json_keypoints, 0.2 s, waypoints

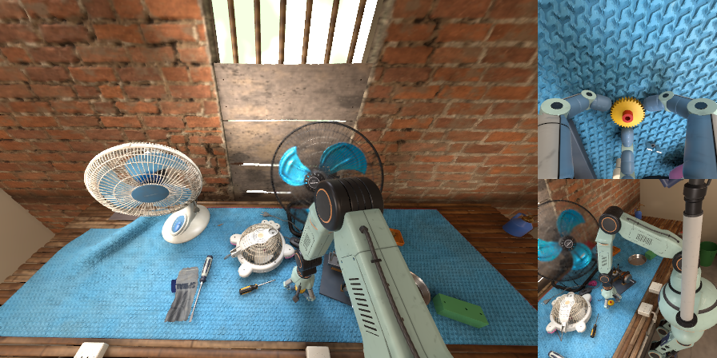R 393 79 721, 0 0 -100, 82 57 0, 48, tips 0 -32 133, 28 16 132, -28 16 133. Base. Camera 57 211 1569, 80 1 -60, 1 -100 0
{"arm": {"points": [393.2, 79.0, 840.6, 365.0, 59.6, 720.7, 420.5, 98.5, 720.5], "thumb": [0.0, -31.9, 132.5], "index": [27.5, 16.2, 132.4], "middle": [-27.6, 16.0, 132.6]}, "base": [0.0, 0.0, 0.000]}

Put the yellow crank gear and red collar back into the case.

{"arm": {"points": [392.9, 78.7, 840.8, 369.6, 62.2, 720.8, 416.1, 95.7, 720.8], "thumb": [0.0, -25.5, 132.6], "index": [22.3, 12.8, 132.4], "middle": [-22.1, 12.9, 132.6]}, "base": [-0.1, 0.0, 0.000]}
